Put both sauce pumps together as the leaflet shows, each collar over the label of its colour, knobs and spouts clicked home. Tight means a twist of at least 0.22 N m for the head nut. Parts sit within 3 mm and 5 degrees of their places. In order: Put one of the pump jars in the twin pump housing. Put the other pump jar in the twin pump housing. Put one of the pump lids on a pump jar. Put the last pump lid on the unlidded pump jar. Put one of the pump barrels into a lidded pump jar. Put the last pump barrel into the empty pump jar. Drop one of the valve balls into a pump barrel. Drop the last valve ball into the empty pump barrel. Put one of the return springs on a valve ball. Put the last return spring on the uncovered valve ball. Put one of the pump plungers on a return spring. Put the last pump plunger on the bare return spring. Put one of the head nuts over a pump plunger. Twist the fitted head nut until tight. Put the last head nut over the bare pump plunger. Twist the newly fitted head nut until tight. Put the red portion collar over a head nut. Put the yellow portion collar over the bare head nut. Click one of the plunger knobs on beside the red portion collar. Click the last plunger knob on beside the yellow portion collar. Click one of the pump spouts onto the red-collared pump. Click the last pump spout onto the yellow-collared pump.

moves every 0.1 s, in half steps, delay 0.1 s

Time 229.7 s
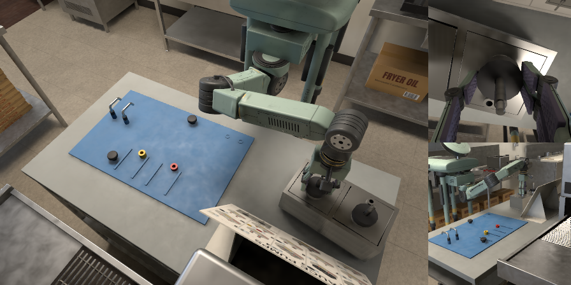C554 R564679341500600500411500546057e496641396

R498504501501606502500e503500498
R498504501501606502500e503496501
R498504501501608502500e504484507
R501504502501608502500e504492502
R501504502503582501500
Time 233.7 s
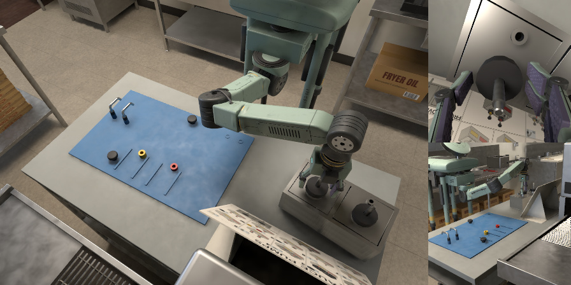C554 R564680341500600501599500486072e496650390

R500500500500476500500
hold
R500500500500500500475
R500500500
hold
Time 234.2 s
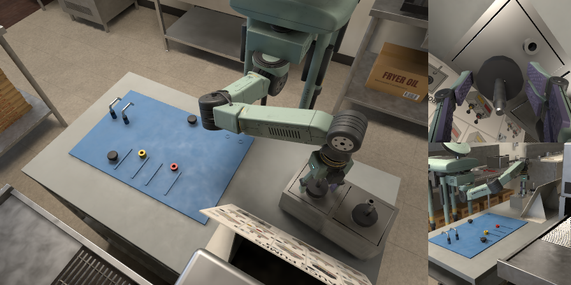C554 R564680341500600501599500514071e496652390

hold
hold
hold
hold
hold
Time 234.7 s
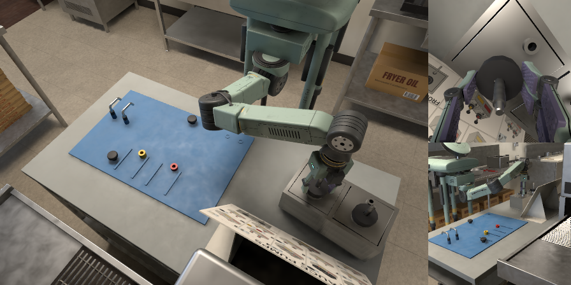C554 R564680341500600501599500514058e496652390

hold
hold
R500498500500508500500
R500498500500544500500
R500498500498582501500
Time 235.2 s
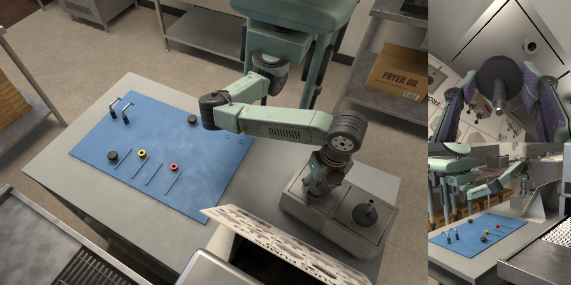C554 R564680341500600501599500512057e496652390

R500498500498602501500
R500498500499606503500e501458523
R500498500499604503500
R500498500499608503500e503474515
R500498500499608503500e503488505
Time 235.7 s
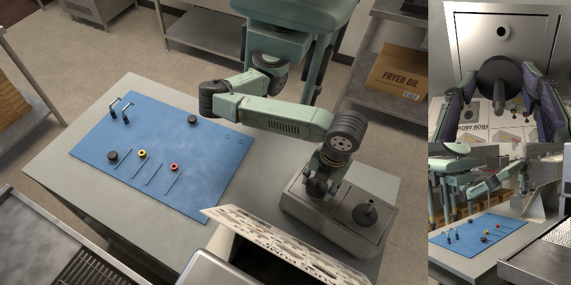C554 R564680341500600501573500432057e496643395

R500498500501606502500e503498501
R500498500501608502500e503496501
R500498500501606502500e502498499
R500498500501604502500e503496501
R500498500501604502500e502500499
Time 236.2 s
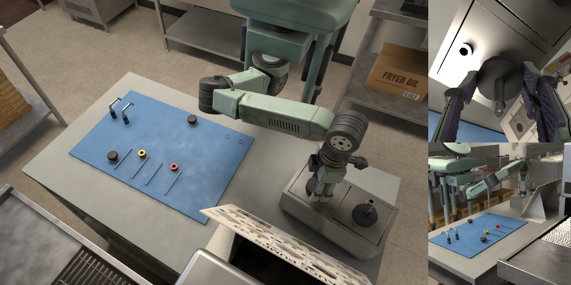C554 R564680341500600500482500402057e496642395

R498498501501606502500e503498501
R498498501501604502500e502500499
R500498500501606502500e503496501
R500496500501606502500e502498499
R500496500500608500500e503496501
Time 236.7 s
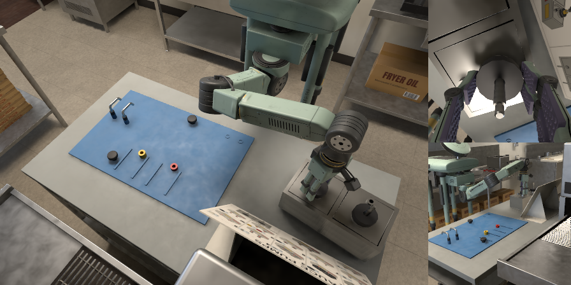C554 R564680341500600501409500459057e496641396

R500496500498606501500e501506497
R500496500499606503500e503498501
R500496500499606503500e502502496
R500498500499606503500
R500498500498606501500e500498500
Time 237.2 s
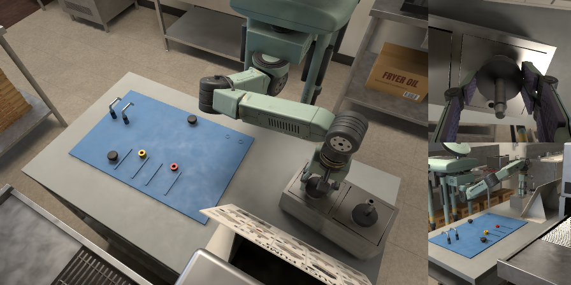C554 R564680341500600501415499553057e496642395

R501496502499606503500e501496502
R500496500501608502500e502504496
R500496500501608502500e504492502
R500496500500598500500
R500496500500564500500
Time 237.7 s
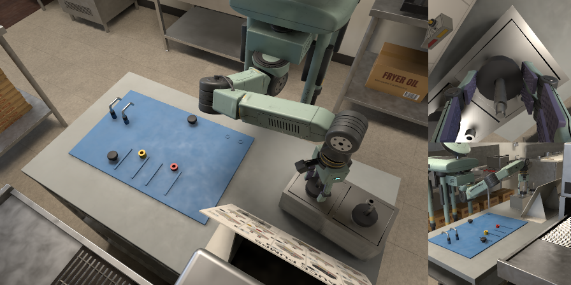C554 R564680341500600501497499600057e496641396

R500496500501522502500
hold
hold
R500498500500502500515
hold
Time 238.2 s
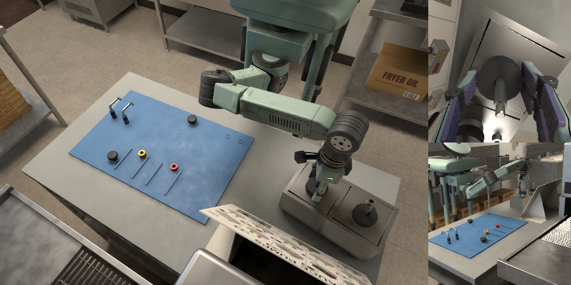C554 R564680342499600501524499597057e497638397

hold
hold
hold
hold
hold
hold
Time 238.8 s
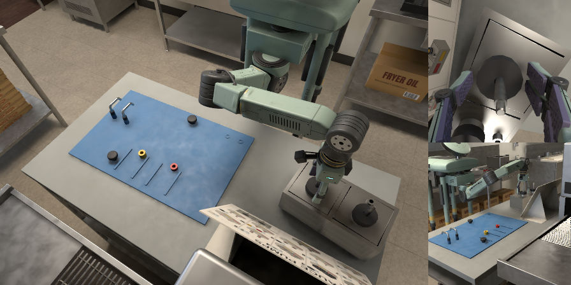C554 R564680341499600501525499597072e497638397

hold
hold
R500502500
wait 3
R500478500
R498458501
R485462506
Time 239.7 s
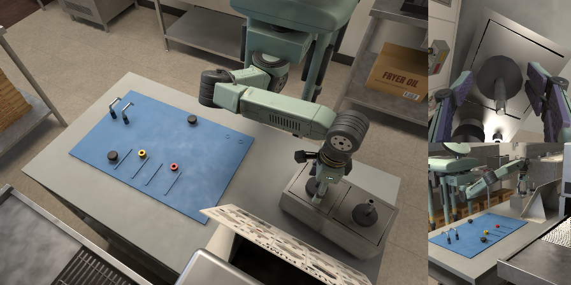C554 R564678341499600501525499597072e497637398

R467480512500502500500
R438496523e454508536
R413506532500502500470e433518550
R398516535500504500500
R397520536
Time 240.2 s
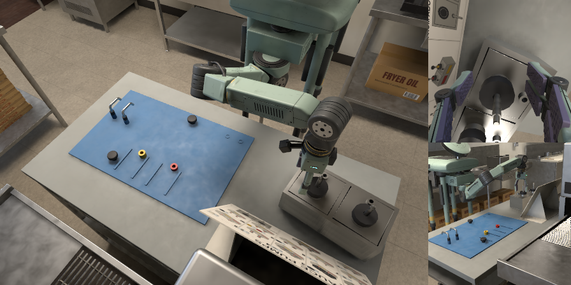C554 R552674346499600501526500596071e489637406

R398524538500502500500
R399524537500504500500
R398526538e445536569
R395526537503502501500e448540569
R397528536503502501500e455538569
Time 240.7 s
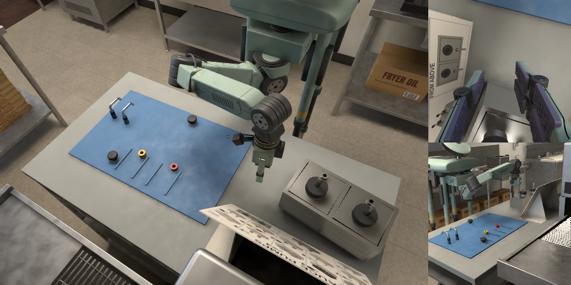C554 R524680356500600500529500596042e471644425

R395528537501504502500e460536573
R400528538500504500500e468530575
R399530537500504500500e479508584
R398532538e486506582
R399530537501502502500
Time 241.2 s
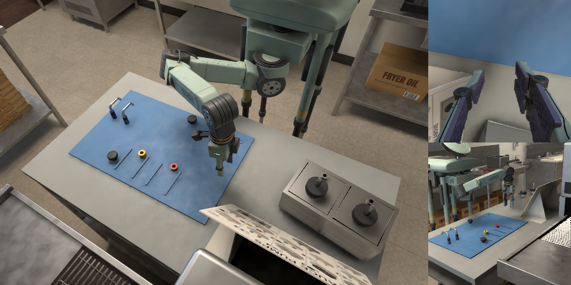C554 R496688366501600500532500595042e461652446

R398532538501504502500
R399534537e497506567
R402536537500504500500e501502562
R409534533e499512549
R426534526e496522534
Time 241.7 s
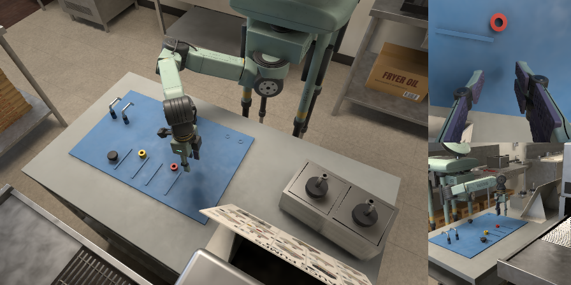C554 R469696376500600500535500594042e459656464

R443530519499502503500
R464524515
R480518509
R492510503
R497504499500502500500
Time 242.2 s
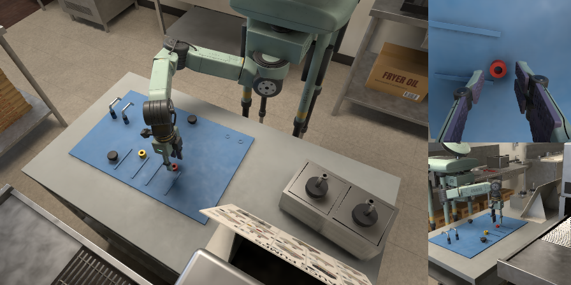C554 R456704381500600500536500593042e459660470

hold
R500500500500500500500
hold
R500502500
R501512497
R501524497
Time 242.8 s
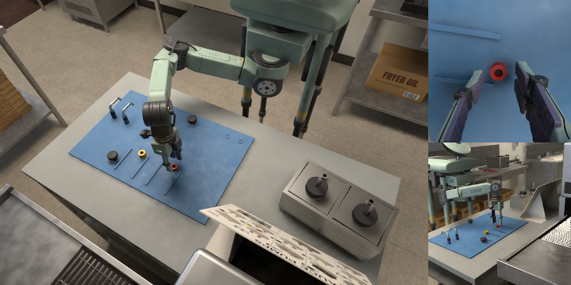C554 R455705381500600500536500593042e459661470

R501528497
R502526499
R500516500
R500506500
hold
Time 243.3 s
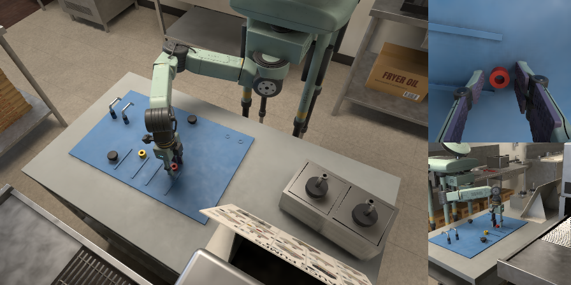C554 R456710381500600500536500593042e458663470

R500500500500500500474
hold
hold
hold
hold
hold
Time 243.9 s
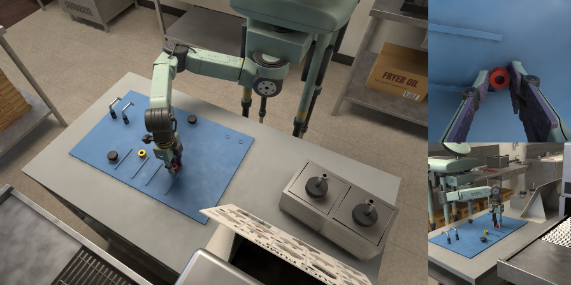C554 R456710381500600500536500593025e458663470

hold
hold
hold
hold
R500482500
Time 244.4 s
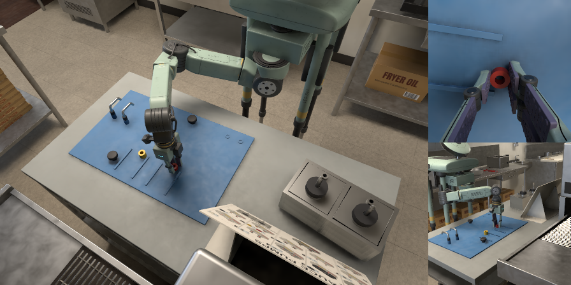C554 R456710381500600500536500593024e458663470

R500466500
R500462500500500500490
R500468500
R500480500
hold
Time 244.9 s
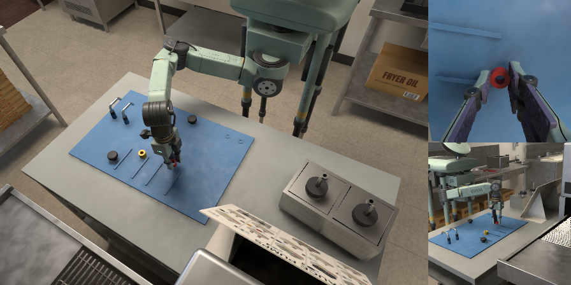C554 R455703381500600500536500593024e459660470

R500500500
hold
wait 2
R515478490500498500500
R531456479500496500500
R553446464500494500500
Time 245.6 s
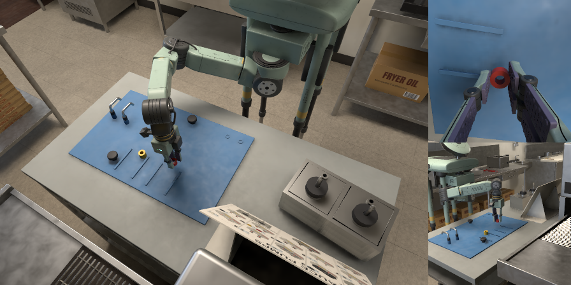C554 R458699380500600500535500594024e459658469

R571448452500494500500e507470442
R584452446500494500500
R588458445500492500500
R588462448500492500500
R592464447499492498500
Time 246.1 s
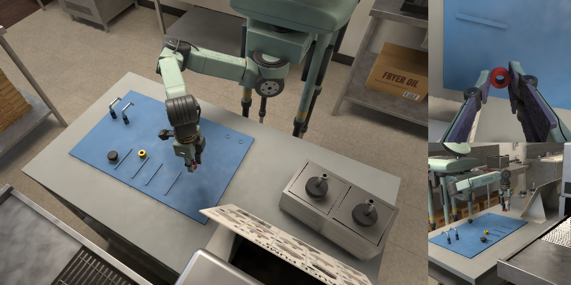C554 R478687367500600500529500596024e462650454

R593466449499494498500
R592468450499494498500e527476429
R592470450500492500500e529478429
R595472451500492500500e536476428
R595472455500494500500e541476431
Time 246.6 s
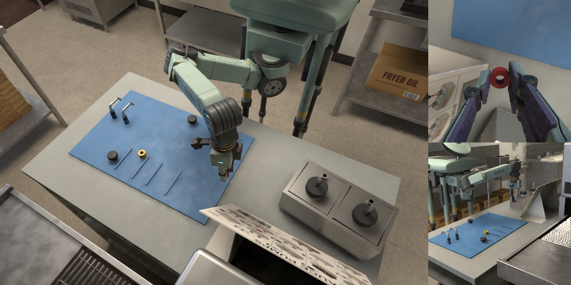C554 R503678353500600501523499597024e469642435

R598472456499494498500e544482429
R595474455497492499500e540502420
R596474457497492499500e544504419
R597476458500494500500e556492429
R600474459500494500500e566484434
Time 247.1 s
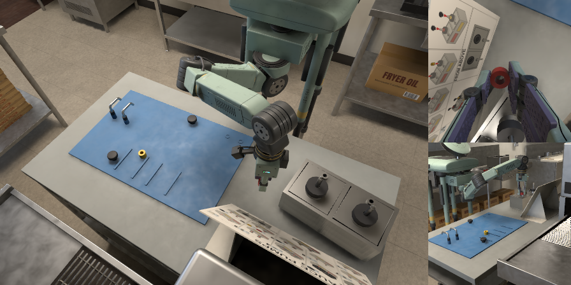C554 R529670341500600500517500599024e480639414

R600476459499492498500
R601476460497492499500
R602478462497494499500
R602478465497494499500
R605480465500492500500
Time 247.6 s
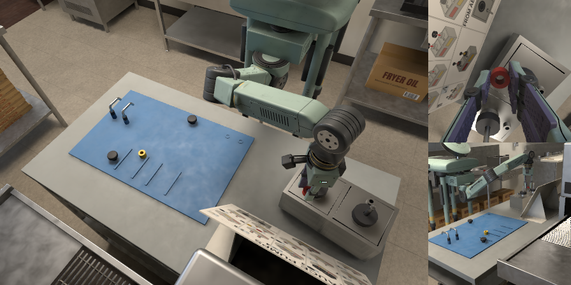C554 R556664330500600500511500599024e500634398

R601482468500492500500
R601484468497492499500
R596486471497494499500
R579492478497496499500
R564498483497496499500
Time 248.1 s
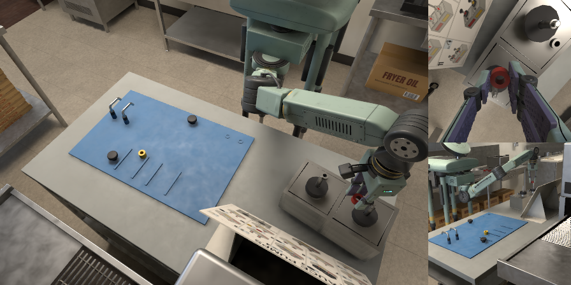C554 R582659322500600501504499600024e526633386

R543504488
R525508495500498500500
R512506497
hold
hold
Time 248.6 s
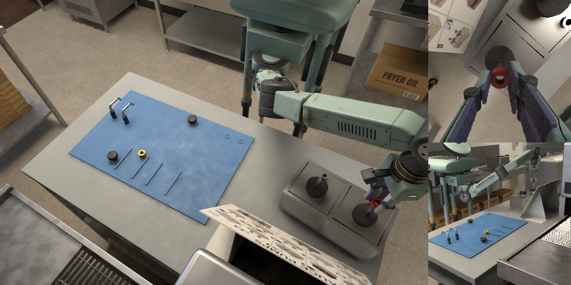C554 R591660320500600500502500600024e537635383

hold
R498510501
R498518501
R500518500
R500512500
R500506500
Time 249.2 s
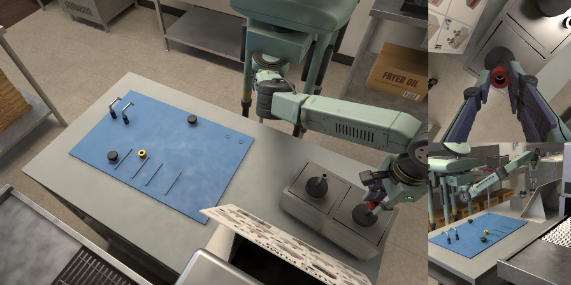C554 R591663320500600500502500600024e535636383

hold
hold
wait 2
R500502500
R500504500
R500508500
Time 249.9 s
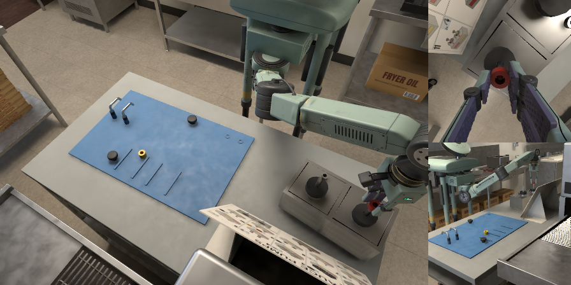C554 R591664320500600500502500600024e534636383

R500508500
R500506500
hold
hold
hold
R500518500
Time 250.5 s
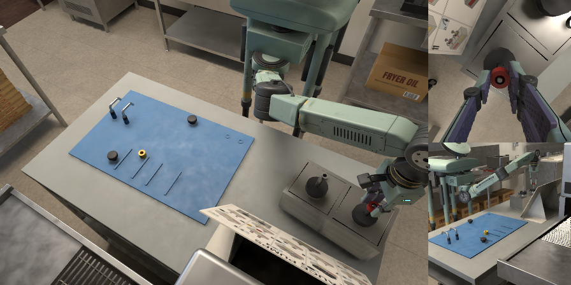C554 R591666320500600500502500600024e534636382

R500536500
R499544498
R500540500499500498518
R501526502
hold
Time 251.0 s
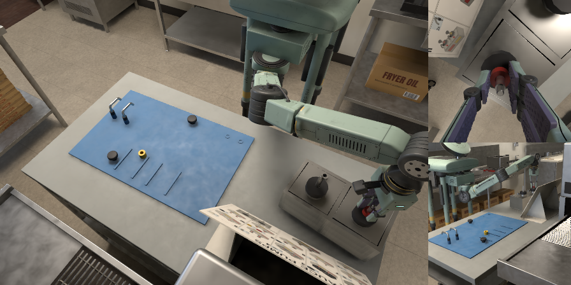C554 R591674320500600500502500600024e530639381

hold
hold
hold
hold
hold
R500482500
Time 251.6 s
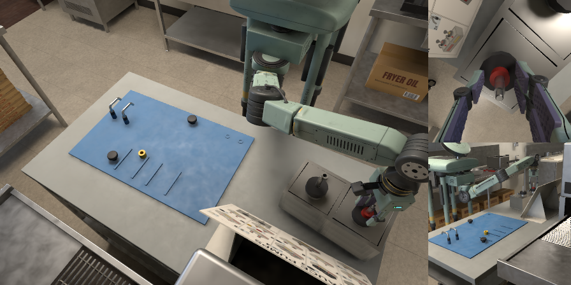C554 R591675320500600499502501600042e529640381

R496466501
R477468501500502500500
R452484504500504500500
R424498508502506499500e437502514
R405504513502508499500
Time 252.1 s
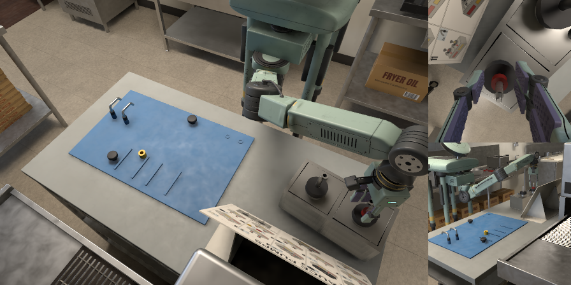C554 R584669321500600499504501600042e527637383

R391508518501508502500
R392510522501508502500
R396512525502508499500
R396514525502508499500
R394514526501510502500
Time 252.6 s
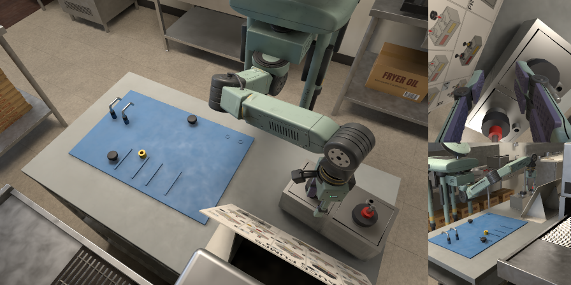C554 R556672326501600499512500599042e504637393

R398514528501510502500
R400516531503508501500
R400516534502508499500e436516555
R398516535500508500500e439518556
R399518537501508502500e444518560
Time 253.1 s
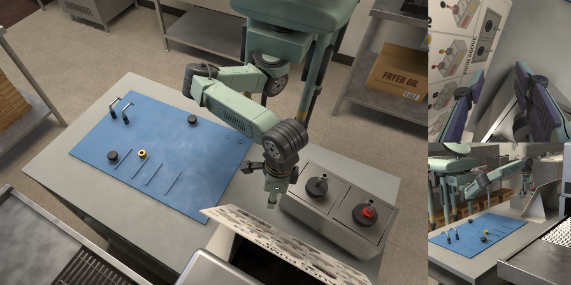C554 R528676335501600499520500598042e485640408

R399518540501510502500
R400518541503510501500
R401518543503508501500
R402520544500508500500
R405520545500508500500
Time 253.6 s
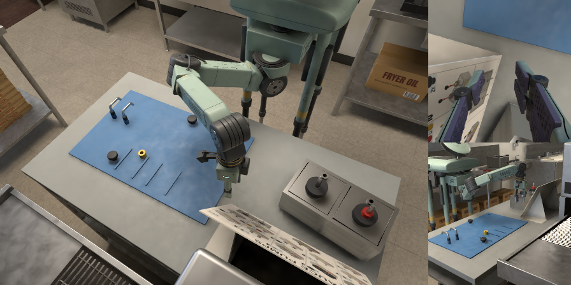C554 R502681346501600500527500596042e471644425

R403518546501510502500e468524563
R403518549501510502500e472524562
R408520550500508500500
R408520553500508500500
R406520554501508502500
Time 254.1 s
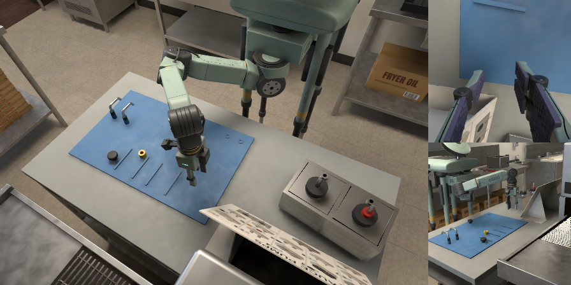C554 R476686359501600499535500594042e463650443

R409520554501508502500
R411522558503508501500
R412522559501510502500
R415522560500510500500
R413524564500508500500
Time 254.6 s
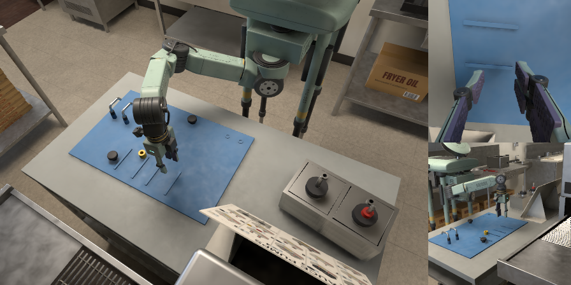C554 R452692374500600500543500590042e460655459

R416524562501508502500e504500553
R423524562501508502500e506494549
R428524561500508500500
R441524552500506500500
R455522540501506502500
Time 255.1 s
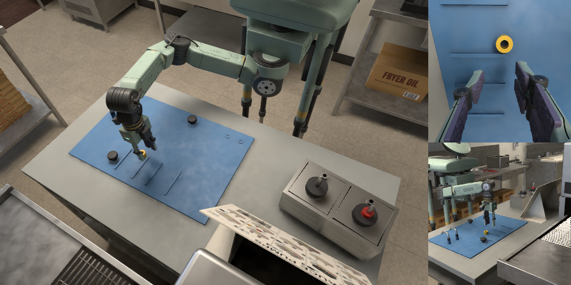C554 R431698391501600500549500587042e460657473

R474516525
R486514515
R493508507500502500500
R497502502
R500500500
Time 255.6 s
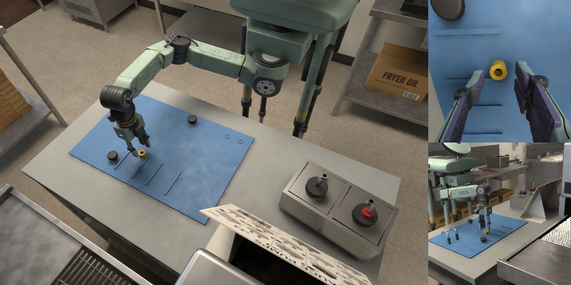C554 R426702396501600500552500586042e460659477

hold
hold
hold
R501516497
R499534496
R501540497
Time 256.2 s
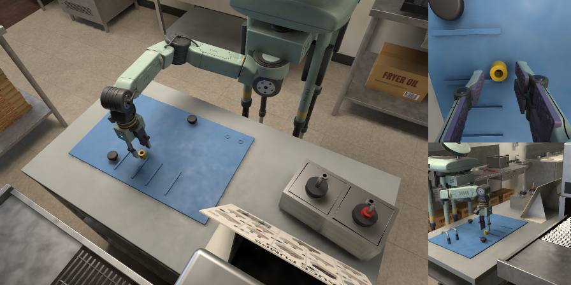C554 R426704396500600500552500586042e460660477

R500534500
R500520500
R500508500
hold
R500500500500500500474
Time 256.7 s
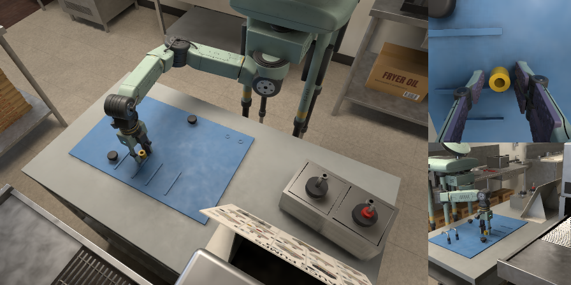C554 R426710395500600500552500586042e459663478

hold
hold
hold
hold
hold
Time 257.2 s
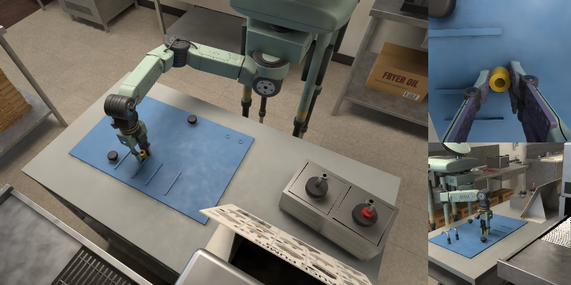C554 R426710395500600500552500586025e459663478

hold
hold
hold
hold
R500482500
R500466500
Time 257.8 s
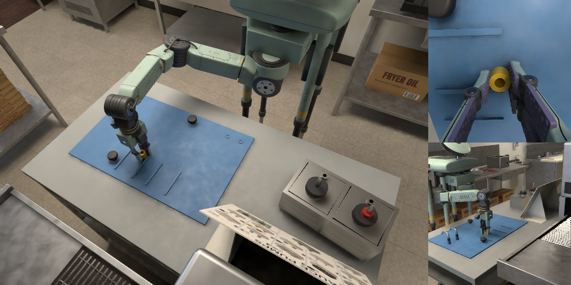C554 R426710395500600500552500586024e459663478

R500460500
R500468500
R500480500
hold
hold
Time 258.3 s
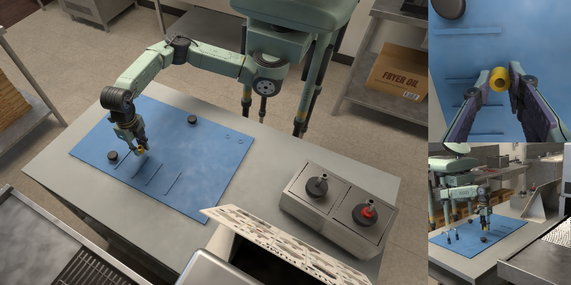C554 R426702395500600500552500586024e460659477

hold
R522482493500496500500
R548464482500492500500
R572454471501488502500
R587454465500486500500
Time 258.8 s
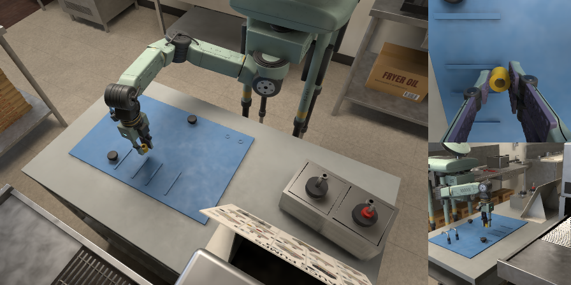C554 R432697393500600500548500588024e461657476

R595458462500486500500
R600458462499486498500
R600458462501486497500e505478468
R598462463501486497500e504480463
R600462462501486497500e506476459
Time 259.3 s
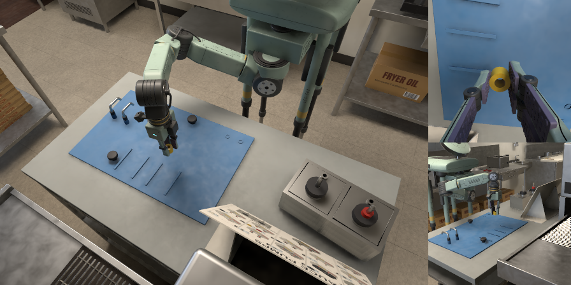C554 R458686383500600500536500593024e463649471

R600462462499486498500
R600464462500486500500
R600464462500486500500
R598466463501486497500
R598466463499484498500
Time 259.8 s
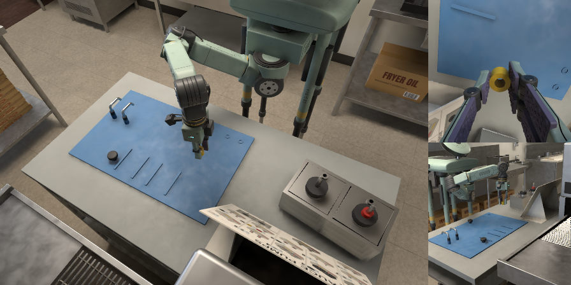C554 R485676373499600500524500597024e466641459

R597468461499486498500e512490429
R601466460499486498500e511502416
R598468460502486499500e522492418
R600470462500486500500e532480423
R602470462500486500500e533494413
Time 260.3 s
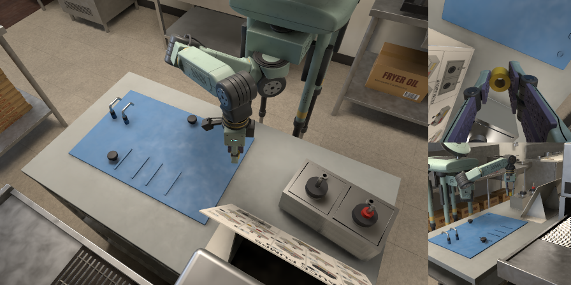C554 R511667362500600501511499599024e470637439

R603470459499486498500e537498412
R598474460499486498500e548486424
R603474459499484498500e555490417
R602476462499486498500e557502416
R601480460500486500500e565498422
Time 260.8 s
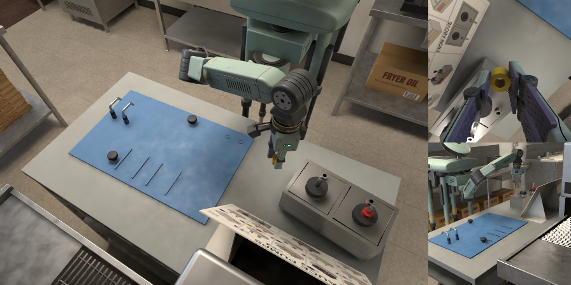C554 R538660352500600501497499600024e482634417

R595486462498486501500e568490437
R591492467497488499500e565490446
R571504473499490498500
R551512480499492498500
R530516487
